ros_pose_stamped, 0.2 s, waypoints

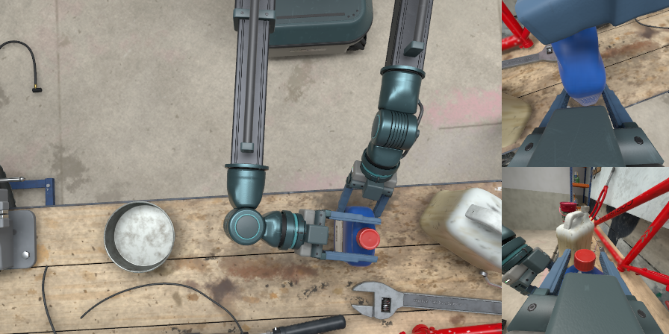R 938 -33 218, 17 96 -21, 99 -17 0, 56. L 901 -33 92, 65 -18 -74, -27 -96 0, 58. Camera 864 -246 1135, -8 0 -100, 6 100 0
right_pose: {position: {x: 0.9381, y: -0.0334, z: 0.2185}, orientation: {x: -0.594, y: -0.499, z: -0.482, w: 0.406}}
right_gripper: {position: 0.0562}
left_pose: {position: {x: 0.9008, y: -0.0332, z: 0.0918}, orientation: {x: 0.924, y: -0.126, z: 0.358, w: 0.047}}
left_gripper: {position: 0.0576}

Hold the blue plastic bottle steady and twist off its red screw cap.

right_pose: {position: {x: 0.9385, y: -0.0334, z: 0.2181}, orientation: {x: -0.630, y: -0.454, z: -0.511, w: 0.369}}
left_pose: {position: {x: 0.9013, y: -0.0332, z: 0.0918}, orientation: {x: 0.923, y: -0.126, z: 0.359, w: 0.050}}
left_gripper: {position: 0.0477}
